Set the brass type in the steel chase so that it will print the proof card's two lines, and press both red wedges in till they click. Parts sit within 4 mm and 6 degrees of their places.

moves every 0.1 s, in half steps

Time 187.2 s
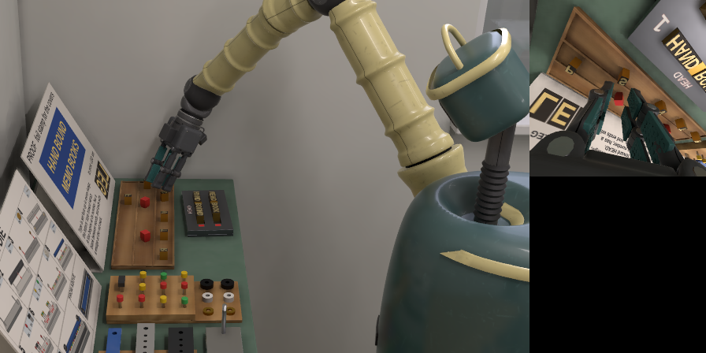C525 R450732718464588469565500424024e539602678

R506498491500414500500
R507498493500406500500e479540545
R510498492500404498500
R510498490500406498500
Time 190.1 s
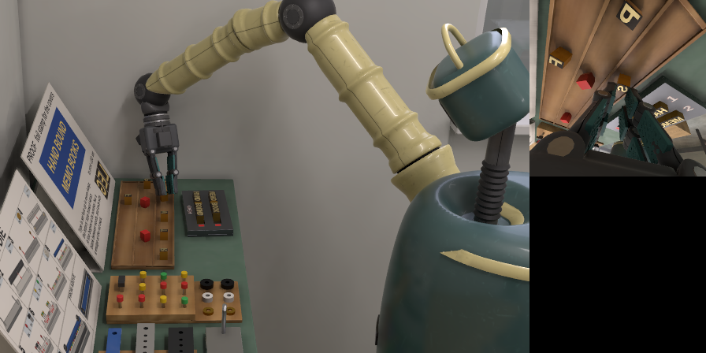C525 R454736718519588456591501541016e528618689

R500492498
R500482498
R500470498
R502462498
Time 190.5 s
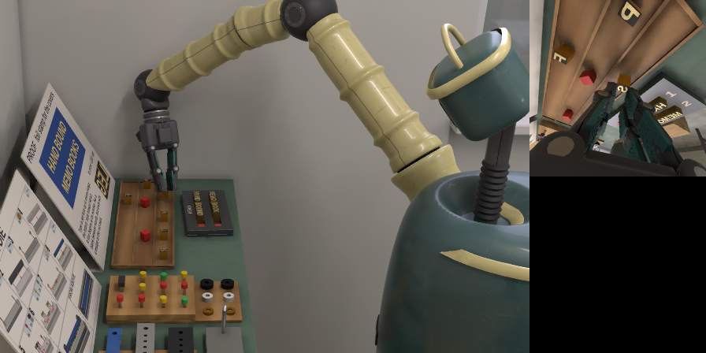C525 R454733718519588456591501541016e529617688

R512464492500504502500
R526470481499506504500
R550478463497512507500
R571486448496516511500
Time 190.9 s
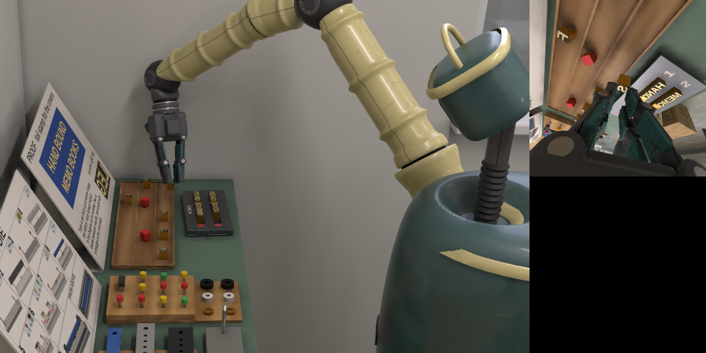C525 R462726712512588454594506535016e543605686

R586494441495520513500
R589500438495520513500
R585506439495520513500
R578510444495518513500
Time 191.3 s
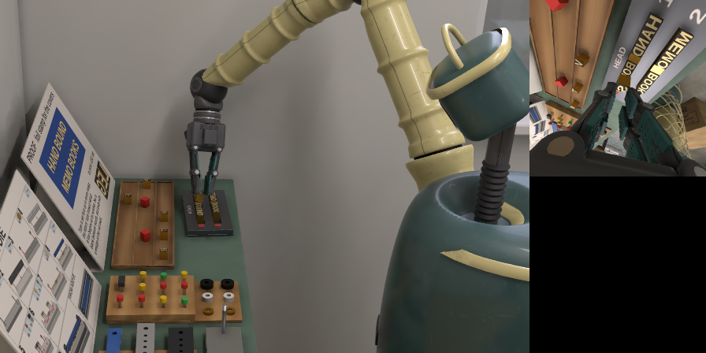C525 R480727698495587451597517519016e564594686

R559514458496512509500
R535514476499506506500
R514510490
hold
